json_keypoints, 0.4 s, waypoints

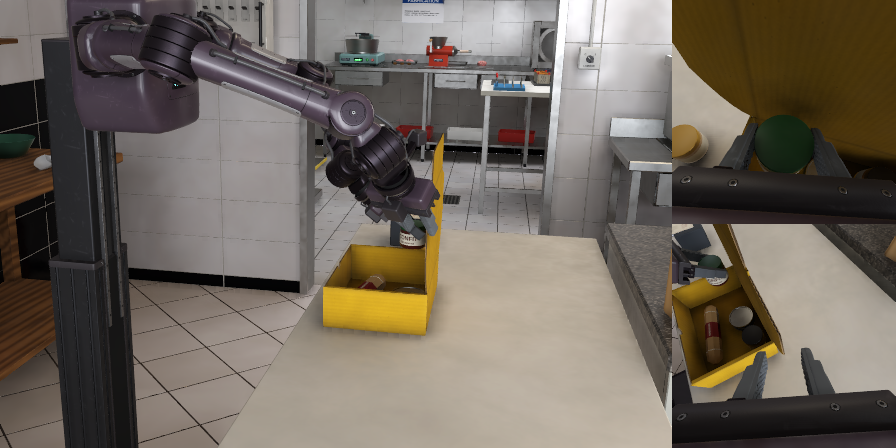R 671 -241 250, 27 63 -73, 92 -40 -1, 38. L 634 84 150, 75 16 -64, 20 -98 0, 57. Base. Camera 795 -1591 627, -19 94 -27, 98 20 1
{"right": {"points": [638.7, -316.4, 337.3, 644.9, -229.4, 250.0, 697.7, -252.6, 249.7]}, "left": {"points": [544.0, 65.1, 227.3, 642.0, 46.1, 150.3, 626.3, 121.5, 150.3]}, "base": [0.0, 0.0, 0.000]}

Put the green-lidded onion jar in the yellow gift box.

{"right": {"points": [638.7, -316.8, 337.3, 645.0, -229.8, 250.0, 697.8, -253.1, 249.7]}, "left": {"points": [554.2, 64.9, 178.6, 651.2, 50.8, 101.7, 637.5, 116.6, 101.7]}}
